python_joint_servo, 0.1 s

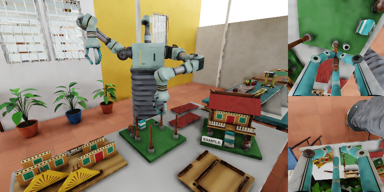R joints -13 130 22 113 -80 95 93, 375 -364 440, 0 0 -100, 0 100 0, 29, tips 0 -23 147, 20 11 147, -20 11 147. L joints 82 17 -96 83 -125 97 -62, 529 58 137, -2 0 -100, -15 -99 0, 6, tips 0 10 146, 10 -6 146, -10 -6 146. Torso joints 434. Base. Camera 1331 -58 530, -94 1 -33, 2 100 -2
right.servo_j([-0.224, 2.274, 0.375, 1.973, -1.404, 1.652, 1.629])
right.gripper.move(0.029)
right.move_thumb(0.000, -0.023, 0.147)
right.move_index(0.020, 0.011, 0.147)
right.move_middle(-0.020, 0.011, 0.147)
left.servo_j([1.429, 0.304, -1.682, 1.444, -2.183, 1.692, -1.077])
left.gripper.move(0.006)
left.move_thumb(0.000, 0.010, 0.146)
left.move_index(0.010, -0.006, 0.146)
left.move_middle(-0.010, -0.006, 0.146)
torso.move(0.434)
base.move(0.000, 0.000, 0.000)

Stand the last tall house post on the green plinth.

right.servo_j([-0.226, 2.275, 0.376, 1.971, -1.404, 1.652, 1.629])
right.gripper.move(0.030)
left.servo_j([1.428, 0.305, -1.682, 1.444, -2.182, 1.691, -1.078])
left.gripper.move(0.005)
left.move_thumb(0.000, 0.011, 0.146)
left.move_index(0.011, -0.006, 0.146)
left.move_middle(-0.011, -0.006, 0.146)
